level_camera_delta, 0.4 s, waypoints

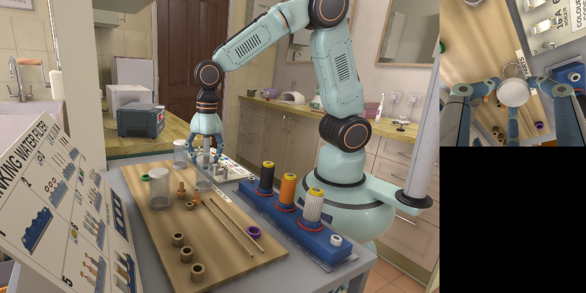R -29 276 695, 0 100 0, 92 0 -40, 48, tips 0 -31 146, 29 18 146, -26 16 146. Base. Camera 382, 2 31 95, 100 -6 0

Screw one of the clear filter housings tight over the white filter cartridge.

R510430492500478500485t500524490i471482484m528483484 B500500500
